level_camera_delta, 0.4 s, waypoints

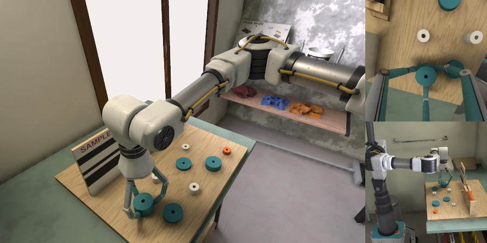R -105 512 328, 0 100 0, 67 0 -74, 52, tips 0 -32 199, 28 15 199, -28 16 199. Base. Camera 554, 0 57 82, 100 -1 0

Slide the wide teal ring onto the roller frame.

R497475509500501500484t500508498i488494497m512494497 B500500500
